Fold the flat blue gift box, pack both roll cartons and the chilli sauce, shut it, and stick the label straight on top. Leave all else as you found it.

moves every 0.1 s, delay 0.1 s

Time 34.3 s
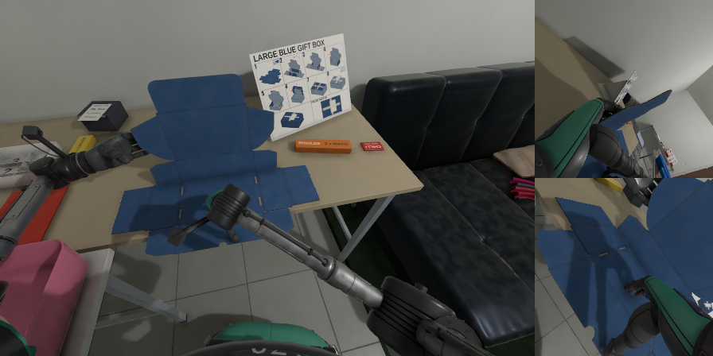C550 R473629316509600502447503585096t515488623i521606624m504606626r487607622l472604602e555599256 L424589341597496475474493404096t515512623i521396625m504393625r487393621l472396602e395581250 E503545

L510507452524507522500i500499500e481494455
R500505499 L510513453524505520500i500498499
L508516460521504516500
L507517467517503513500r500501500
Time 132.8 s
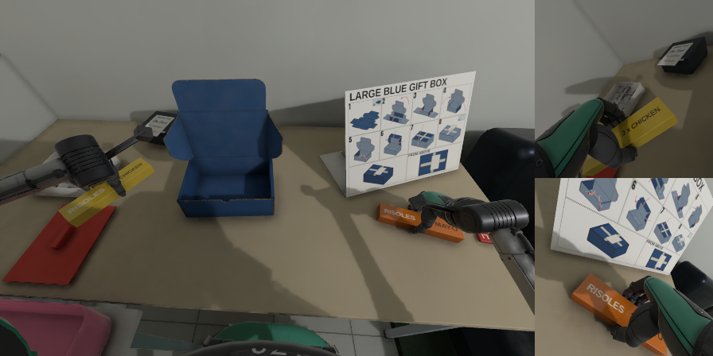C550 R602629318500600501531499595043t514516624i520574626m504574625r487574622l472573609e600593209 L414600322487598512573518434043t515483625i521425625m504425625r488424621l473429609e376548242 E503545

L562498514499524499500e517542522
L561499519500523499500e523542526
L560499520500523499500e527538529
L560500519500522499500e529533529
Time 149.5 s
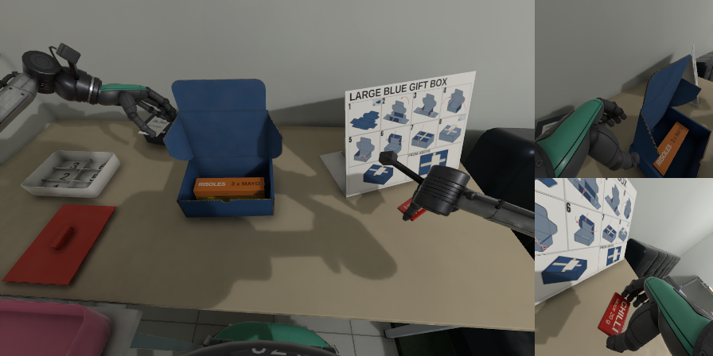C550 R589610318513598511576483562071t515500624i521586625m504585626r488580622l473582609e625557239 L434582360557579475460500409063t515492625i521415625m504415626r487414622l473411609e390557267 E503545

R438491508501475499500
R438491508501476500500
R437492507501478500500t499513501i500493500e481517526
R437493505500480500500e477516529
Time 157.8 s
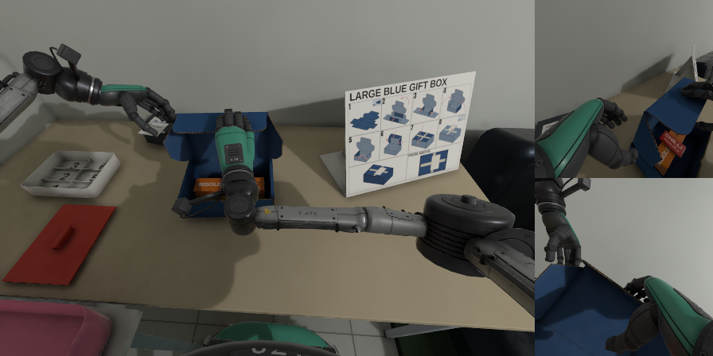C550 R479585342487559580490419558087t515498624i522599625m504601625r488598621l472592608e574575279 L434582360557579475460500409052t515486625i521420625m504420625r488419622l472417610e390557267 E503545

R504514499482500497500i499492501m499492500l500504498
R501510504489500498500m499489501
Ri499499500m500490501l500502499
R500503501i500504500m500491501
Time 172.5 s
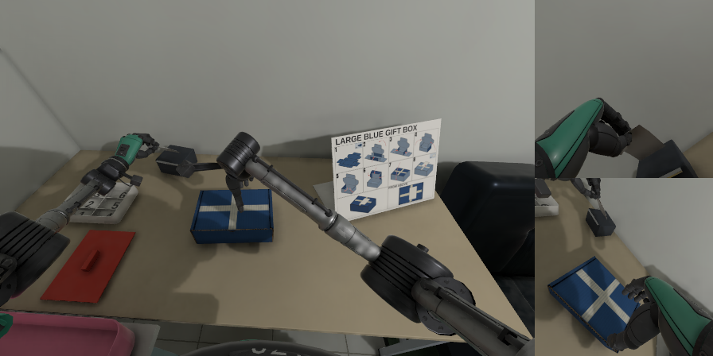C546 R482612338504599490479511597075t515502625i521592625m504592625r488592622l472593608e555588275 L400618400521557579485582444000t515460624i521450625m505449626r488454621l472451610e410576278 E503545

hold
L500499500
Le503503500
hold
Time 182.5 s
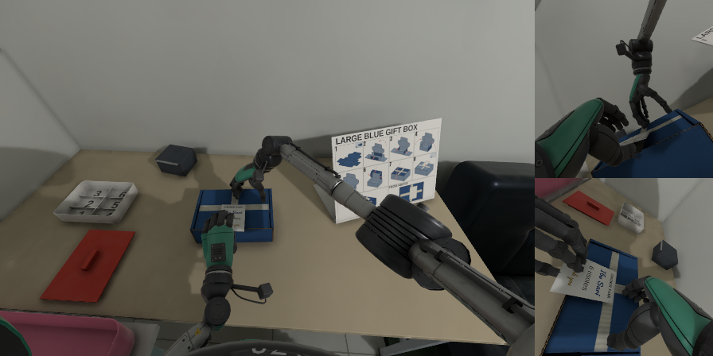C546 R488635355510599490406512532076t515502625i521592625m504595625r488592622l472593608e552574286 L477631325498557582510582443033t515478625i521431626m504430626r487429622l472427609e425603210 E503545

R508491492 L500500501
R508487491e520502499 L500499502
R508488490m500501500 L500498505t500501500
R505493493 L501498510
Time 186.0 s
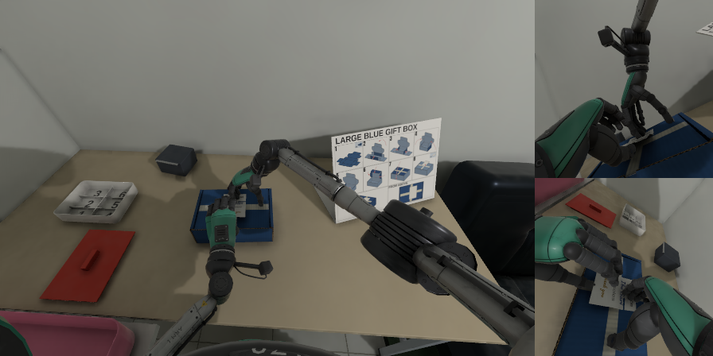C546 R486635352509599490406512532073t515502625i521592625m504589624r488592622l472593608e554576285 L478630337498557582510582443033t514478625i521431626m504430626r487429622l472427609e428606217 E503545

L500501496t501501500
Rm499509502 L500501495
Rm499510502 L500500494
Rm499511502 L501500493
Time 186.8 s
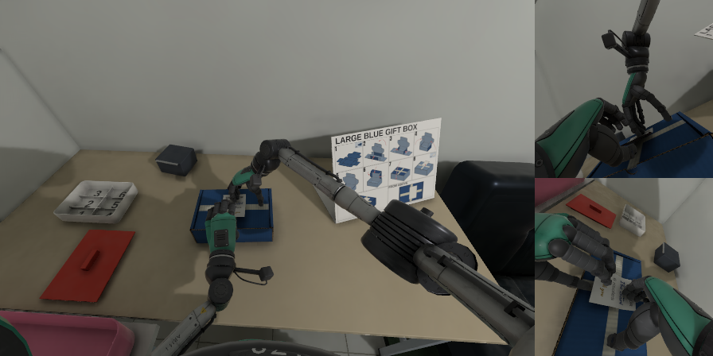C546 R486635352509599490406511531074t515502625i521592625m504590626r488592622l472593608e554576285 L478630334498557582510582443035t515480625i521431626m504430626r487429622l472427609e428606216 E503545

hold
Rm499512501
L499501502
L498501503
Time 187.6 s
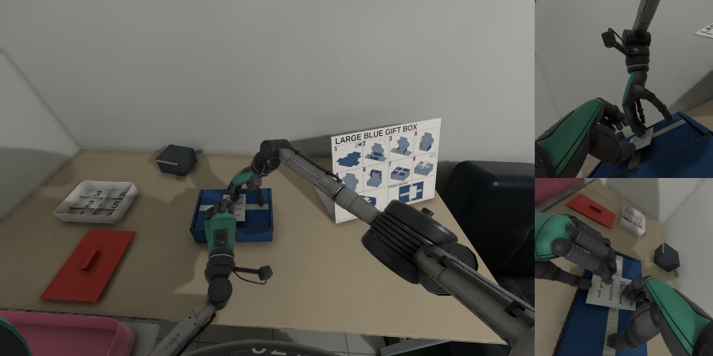C546 R486635352509599490406511532074t515502625i521592625m504591625r488592622l472593608e554576285 L477631335498557582510582443032t515477625i521431626m504430626r487429622l472427609e428606216 E503545

L500501496498502501500
L501504480493506503500
L502508466488510504500
L502513461487511504500
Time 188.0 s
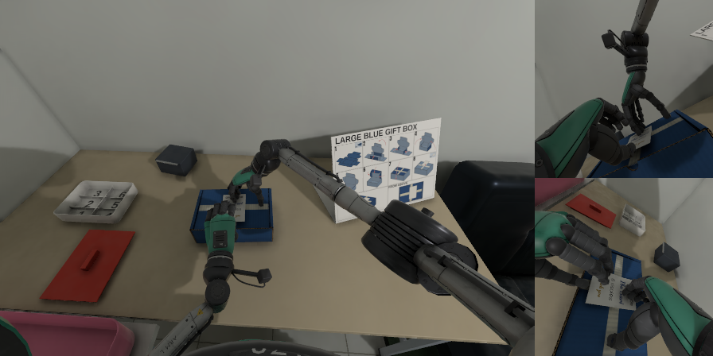C546 R486635352509599490406511532074t515502625i521592625m504591625r488592622l472593608e554576285 L478632329501562578505578438032t515477625i521431626m504430626r487429622l472427609e423603210 E503545

L502520469489509504500
L501533486493505503500
R500507498 L500539501497502501500
R501507492m499511501 L500530508
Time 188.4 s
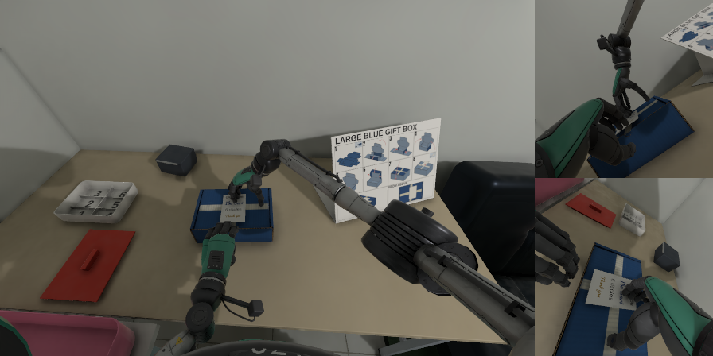C546 R486635352509599490406511532075t515502625i521592625m504593625r488592622l472593608e555577285 L479643318505572569494569428032t515477625i521431626m504430626r487429622l472427609e420601208 E503545

R501506485 L499516509
R500506478m501509501
R500507478498500498500m502505501 L499501502
R501507485
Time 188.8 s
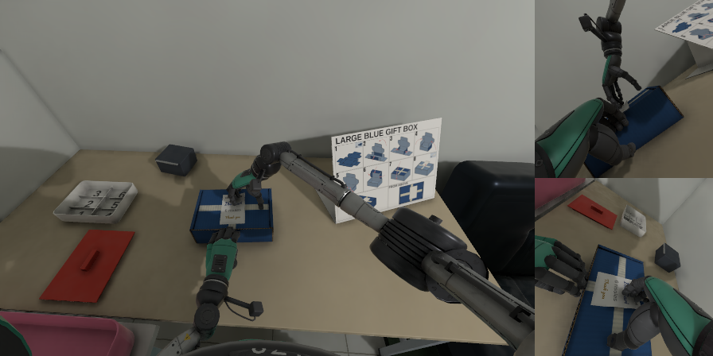C546 R486635346508599491406511532080t515502625i521592625m501602625r488592622l472593608e560581282 L479649320506572569494569428031t515477625i521431626m504431625r487430621l472427609e421602210 E503545

Rm503500502
Rm503498502 Lm500498500
Rm504497502
Rm504494502
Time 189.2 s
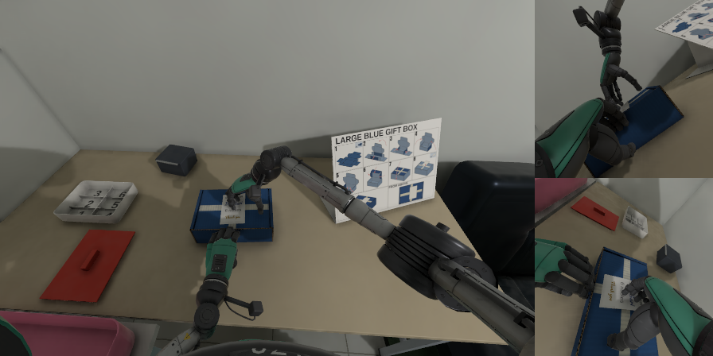C546 R486635344508599491406510533081t515502625i521592625m501604625r488592622l472593608e561581281 L479649321506572569494569428031t515477625i521431626m504431625r487430621l472427609e421602210 E503545

R501507497m505492502
Rm505490502
Rm504488501 Lm499497501
Rm503487501
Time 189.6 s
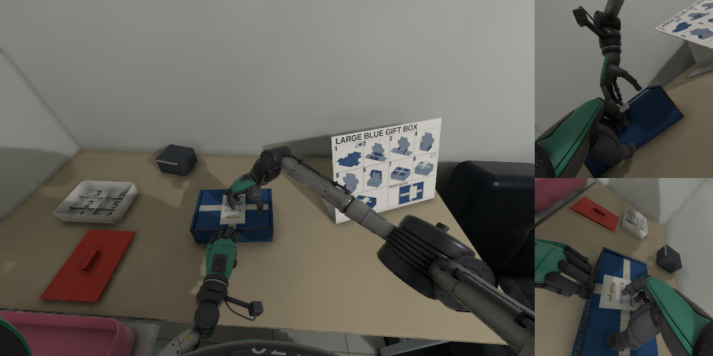C546 R486635344508599491406510533079t515502625i521592625m504601626r488592622l472593608e561581281 L479649320506572569494569428031t515477625i521431626m504431625r488430621l472427609e421602210 E503545

Rm502487501
Rm501487500
Rm500488499
Lm500497501
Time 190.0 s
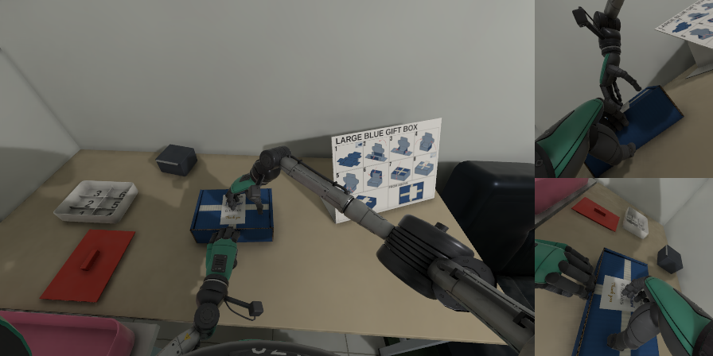C546 R486635344508599491406511532074t515502625i521592625m506591626r488592622l472593608e561581281 L479649320506572569494569428031t515477625i521431626m504431625r488430621l472427609e421602210 E503545

R502505494 L500500501
R502504487498500498500m500498500
R502504482m499501500
R502504481
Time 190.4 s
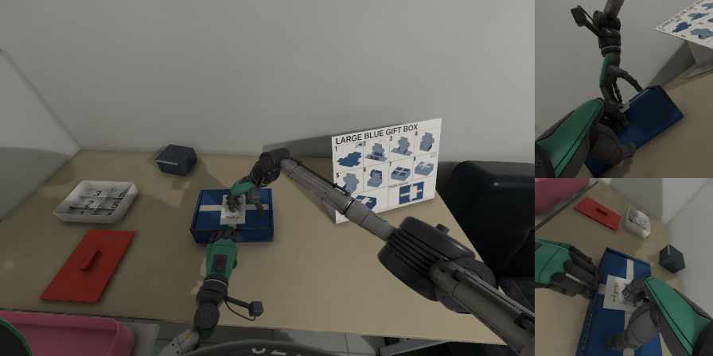C546 R486635341509599490406512532070t515502625i521592625m506583624r487593621l472593608e563583280 L479649320506572569494569428031t515477625i521431626m504431625r487430621l472427609e421602209 E503545

R502504481m499504501 Lm500496501
R501504480m499504501r500499500
R501504481m499505501
R501504481m499506501
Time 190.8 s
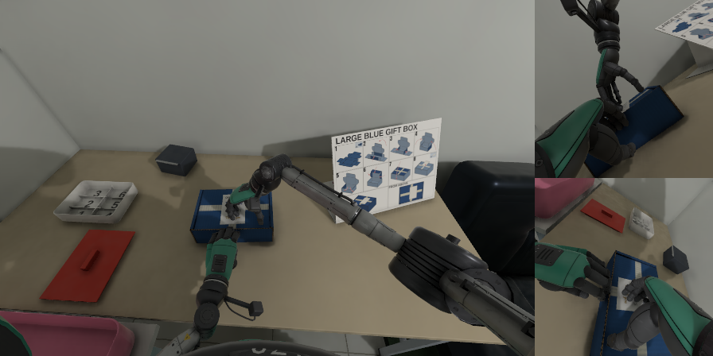C546 R486636333509599490406512532072t515502625i521592625m504586624r487593621l472593608e568586277 L479649320506572569494569428032t515477625i521431626m504430625r487430621l472427609e421602209 E503545

R502504486m500506501
Rm501506501
Rm501506502
hold
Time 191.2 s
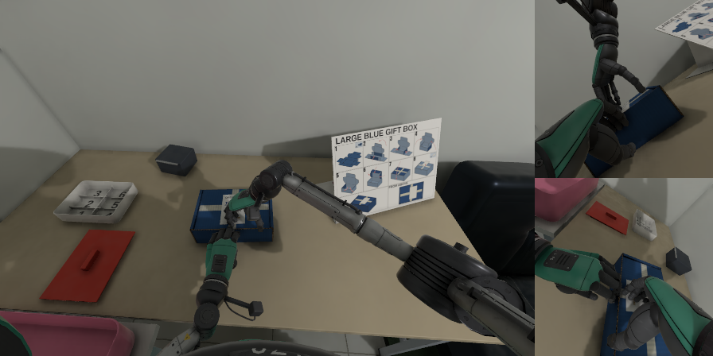C546 R486636329509599490406512532074t515502625i521592625m503590625r487592621l472593608e569587275 L479649320506572569494569428032t515477625i521431626m504430625r487430621l472427609e421602209 E503545

Rm501505502
Rm502506501
Rm502506501 Lm501496501
R501498503
R501490510m502507501
R500488524
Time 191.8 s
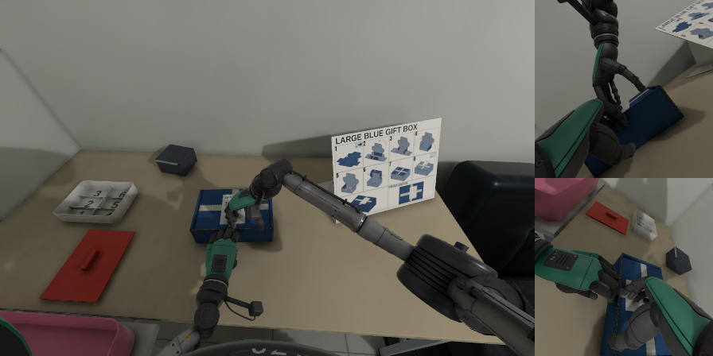C546 R487634331510599489406513532076t515502625i521592625m505595626r487592621l472593608e569586276 L479649320506572569494569428032t515477625i521431626m505429626r487430621l472427609e421602209 E503545

R500493536m500498500 L500500501
R499498543m499496499
R499500544m499495499 Lm499499501
R499504533 Lm499499500
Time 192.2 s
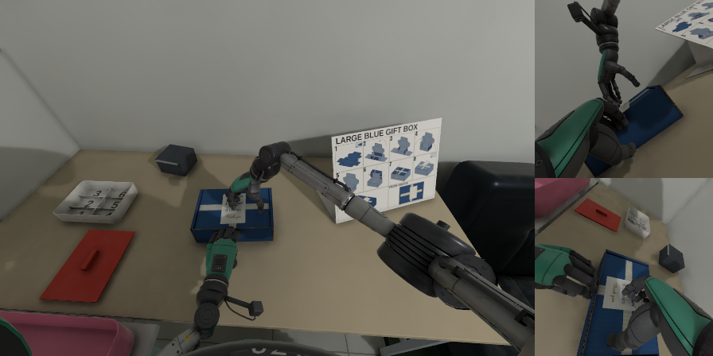C546 R486632347511599488406514532075t515502625i521592625m504593625r487592621l472593608e558578283 L479649320506572569494569428033t515477625i521431626m505428626r487430621l472427609e421602209 E503545

R500510519
R500511507e493495503
R500508503e499496502 Lm499500500
R502507501m499502501 Lm500501500
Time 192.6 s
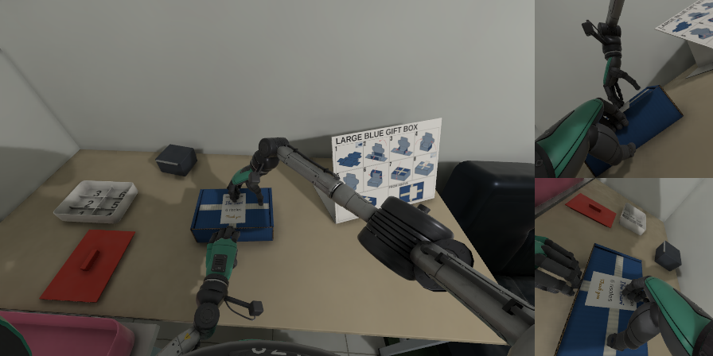C546 R486635352510599489406513532073t515502625i521592625m505589624r487592621l472593608e553575286 L479649321506572569494569428033t515477625i521431626m504428626r487430621l472427609e421602210 E503545

Lm500502500
Rm498504502
hold
Rm498505502
Rm497506502
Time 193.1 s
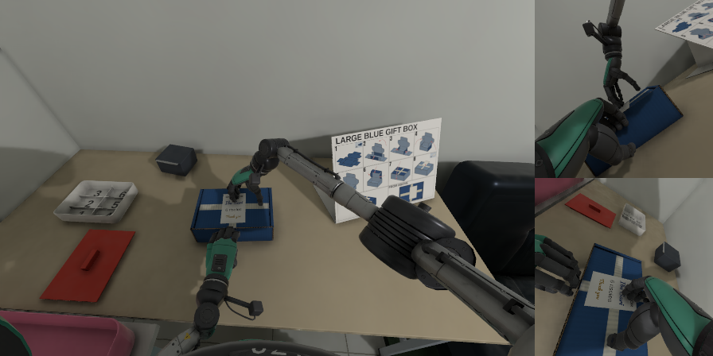C546 R485635353509599490406512531073t515502625i521592625m505589625r487592621l472593608e553575286 L479649321506572569494569428032t515477625i521431626m504430626r487430621l472427609e421602210 E503545

Rm497507502
R503500501
R503493501m497508502
R502486501
R500481500m500500499
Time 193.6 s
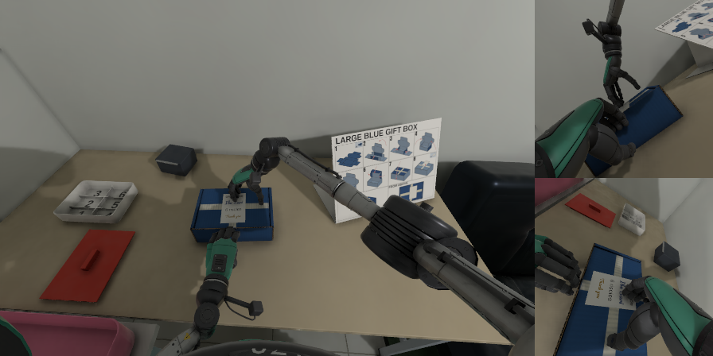C546 R486633352510599489406513532077t515502625i521592625m502596627r487592621l472593608e555574286 L479649320506572569494569428032t515477625i521431626m504430626r487430621l472427609e421602209 E503545

R500485499m502496499
R500493499m502496499
hold
hold
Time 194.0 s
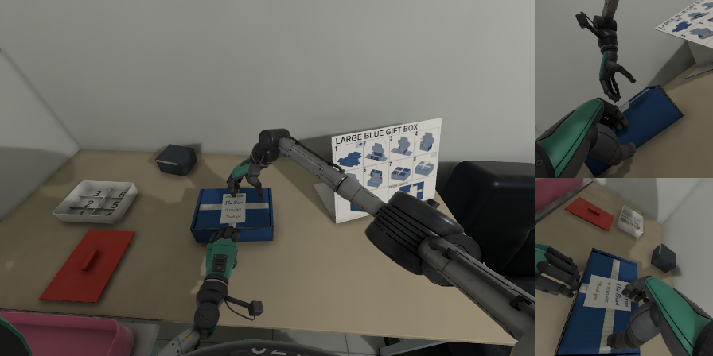C546 R486628352510599489406513532075t515502625i521592625m504593626r487592621l472593608e556573287 L479649320506572569494569428032t515477625i521431626m504430626r487430621l472427609e421602209 E503545

hold
hold
R500511506
R500521511e483490504
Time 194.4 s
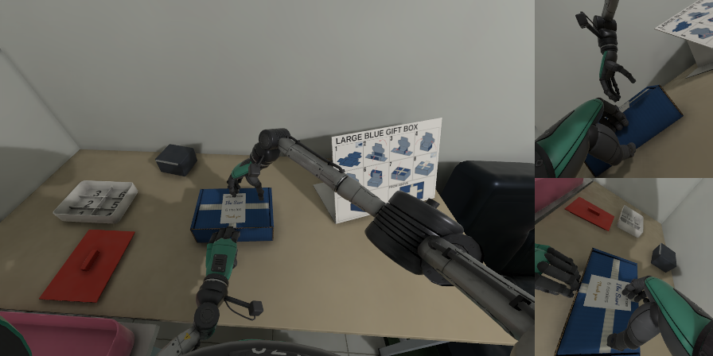C546 R486629352510599489406514532075t515502625i521592625m504592626r487592621l472593608e554573286 L479649320506572569494569428032t515477625i521431626m504430626r487430621l472427609e421602209 E503545

R499520509e486490504
R500512504e494494502
R501507498e503501500
R503506494500500499500e508503499
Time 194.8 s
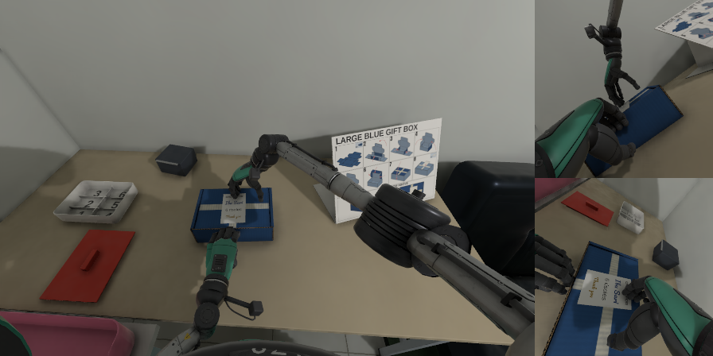C546 R486635356510599489406513532074t515502625i521592625m504590625r487592621l472593608e551570288 L479649321506572569494569428032t515477625i521431626m504430626r487430621l472427609e421602210 E503545

R502506490e511506498
R502506487m501502501e512507497
R502506486e512507497
R502506485
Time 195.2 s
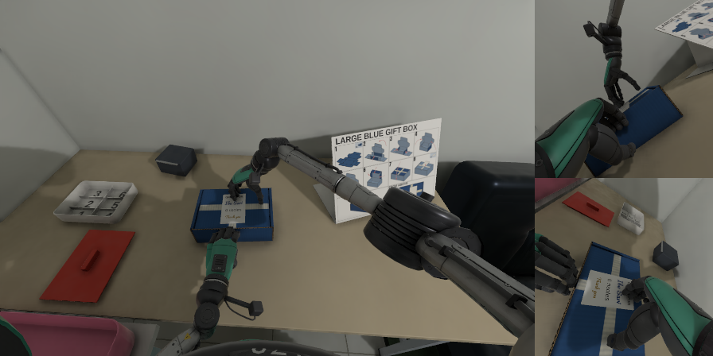C546 R486635352509599490406512532075t515502625i521592625m503592624r487592621l472593608e557572287 L479649320506572569494569428032t515477625i521431626m504430626r487430621l472427609e421602209 E503545

R502506484m502501502
R502506484
R501506484m503500502
R502506484
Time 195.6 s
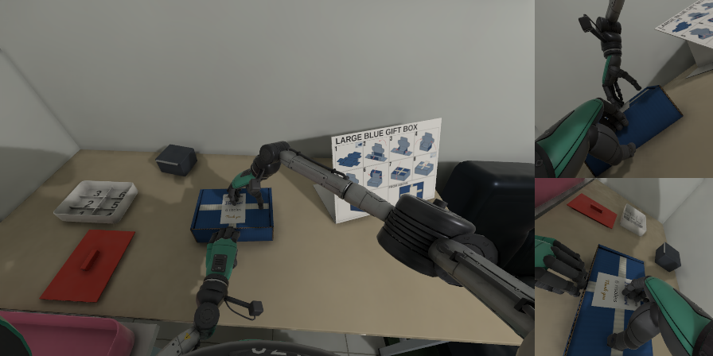C546 R486635348509599491406512533075t515502625i521592625m503593625r487592621l472593608e562575286 L479649321506572569494569428032t515477625i521431626m504430626r487430621l472427609e421602210 E503545

R502506484498499498500
R502506485
R501506484
R501506484
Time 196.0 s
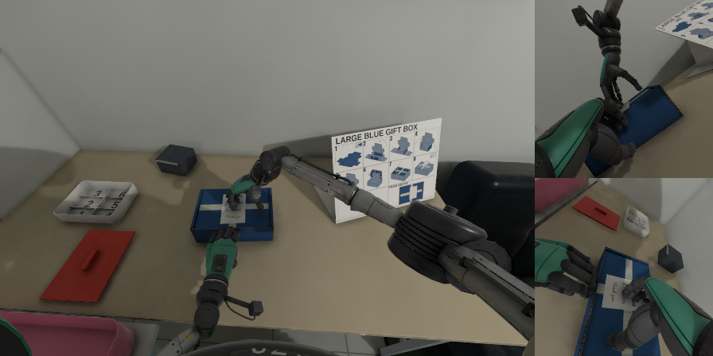C546 R486635342509599491406512532075t515502625i521592625m505592625r487592621l472593608e566577284 L479649321506572569494569428032t515477625i521431626m504430626r487430621l472427609e421602210 E503545

R501506484
R502506485
R502506486
R501505487m501500502
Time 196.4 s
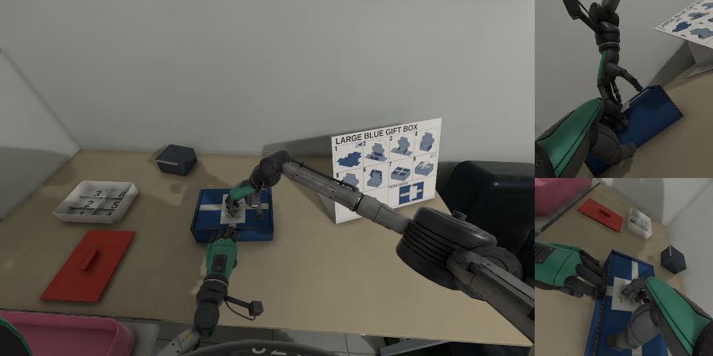C546 R486635337509599491406512532075t515502625i521592625m505592625r487592621l472593608e569578282 L479649321506572569494569428032t515477625i521431626m504430626r487430621l472427609e421602210 E503545

R501501490
R502495494
R502485498
R501477500m499500499
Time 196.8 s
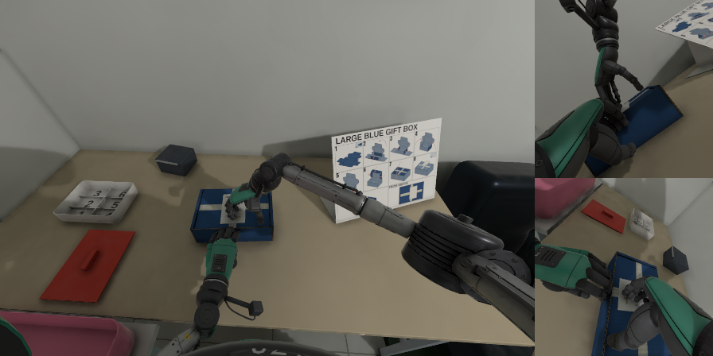C546 R487634334510599489406513532075t515502625i521592625m505592627r487592621l472593608e571578282 L479649320506572569494569428032t515477625i521431626m504430626r487430621l472427609e421602209 E503545

R500482500
hold
hold
Rm500500499
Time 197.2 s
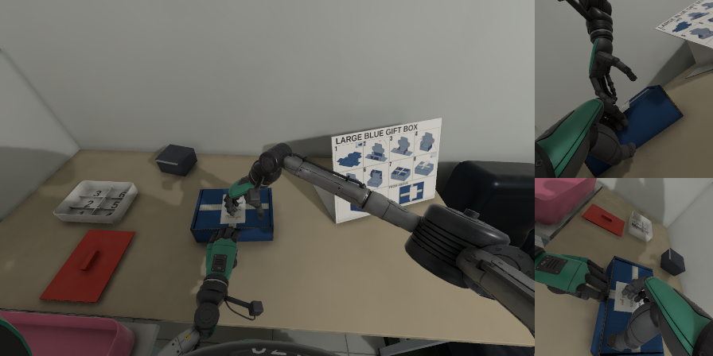C546 R487628334511599489406514532075t515502625i521592625m504592626r487592621l472593608e571576283 L479649320506572569494569428032t515477625i521431626m504430626r487430621l472427609e421602209 E503545

hold
hold
R522492497500504502500 L500496488
R544485495499508505500 L497491476
R557481494499510506500 L488480471499501499500
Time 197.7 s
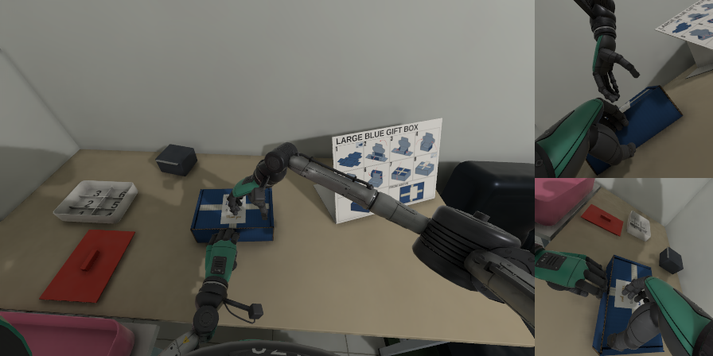C546 R495625333507599488408511536075t515502625i521592625m504592625r487592621l472593608e581577280 L479647316506572569494569428032t515477625i521431626m504430626r487429621l472427609e420600206 E503545

R557481493498510507500 L477470475498502499500
R556481494498511507500 L468463479497504498500
R554482494498510506500 L463461482497504498500
R549484495498509505500 L462460483497504498500
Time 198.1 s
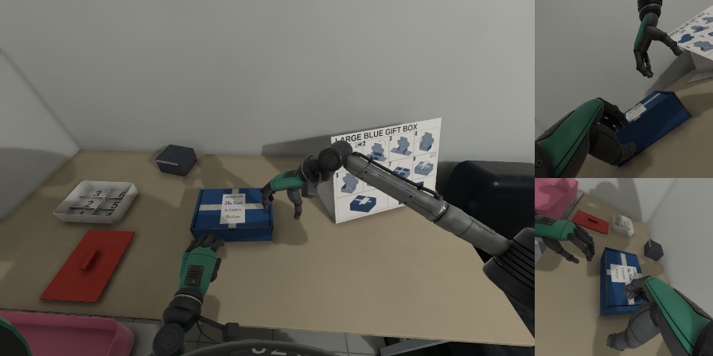C546 R517618331496599487413503550075t515502625i521592625m504592625r487592621l472593608e600575268 L466634306511575565492566425032t515477625i521431626m504430626r487429621l472427609e403586198 E503545

R542486496498508504500 L466462485497503498500
R526491497499505503500 L480475490498502499500
L493490497
R501500500 L499499501500500500500
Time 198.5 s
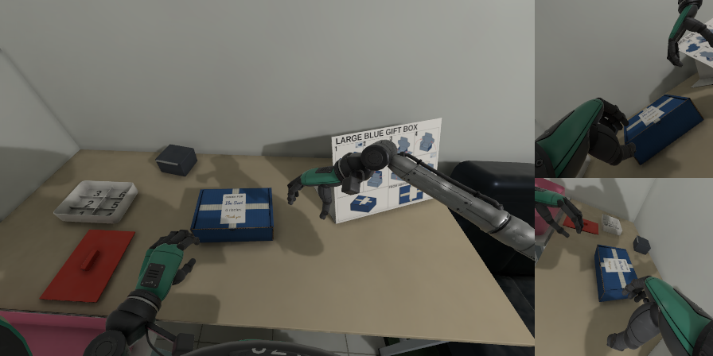C546 R528614329490599486417499556075t515502625i521592625m504592625r487592621l472593608e609572261 L458623302514577563491564424032t515477625i521431626m504430626r487429621l472427609e392571197 E503545

L499500501
hold
hold
hold
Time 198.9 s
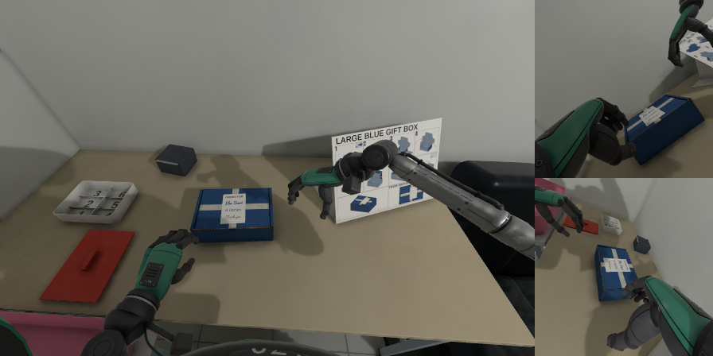C546 R528614329490598486417500556075t515502625i521592625m504592625r487592621l472593608e609572261 L457623302515577562491564424032t515477625i521431626m504430626r487429621l472427609e392571197 E503545

hold
R501500500 L501500499
L501500498
hold
hold
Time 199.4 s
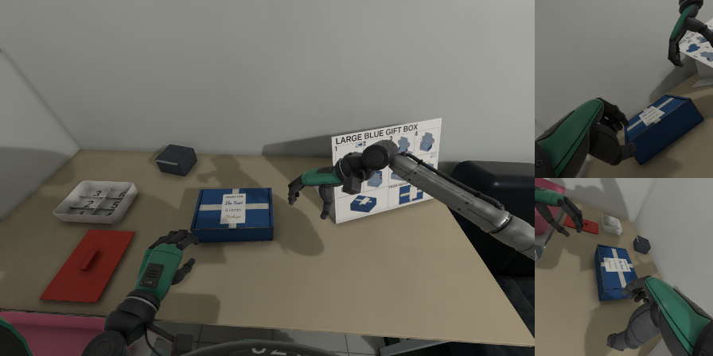C546 R529614329490598486417500556075t515502625i521592625m504592625r487592621l472593608e609572261 L458623301515577562491564424032t515477625i521431626m504430626r487429621l472427609e392571196 E503545

hold
hold
hold
hold
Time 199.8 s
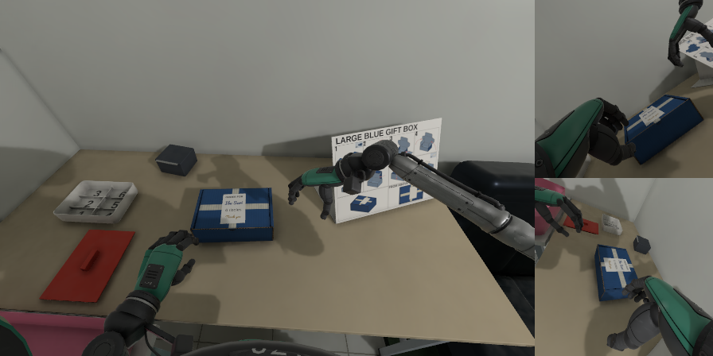C546 R529614329490598486417500556075t515502625i521592625m504592625r487592621l472593608e609572261 L458623301515577562491564424032t515477625i521430626m504430626r487429621l472427609e392571196 E503545

hold
hold
hold
hold
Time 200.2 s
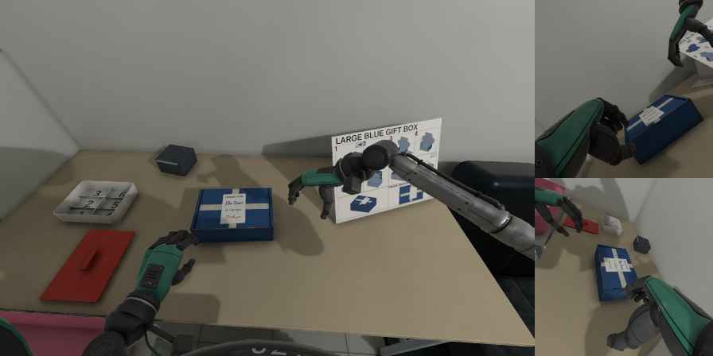C546 R529614329490598486417500556075t515502625i521592625m504592625r487592621l472593608e609572261 L458623301515577563491564424032t515477625i521431626m504430626r487429621l472427609e392571196 E503545

done
